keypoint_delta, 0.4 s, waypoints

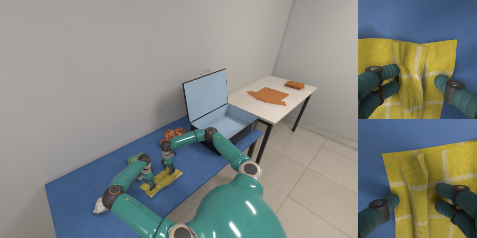R -93 994 815, 1 100 0, 72 0 -70, 42, tips 0 -30 146, 12 29 146, -12 28 146. L -211 994 696, 2 100 -1, -71 2 71, 40, tips 0 29 145, 12 -29 147, -12 -29 147. Base. Camera 1011, -1 56 83, 100 1 0

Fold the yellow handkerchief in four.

R505503496487499513511500490t500494500i500511500m500512501 L503503496490501511513499488t500511500i500491500m500494500
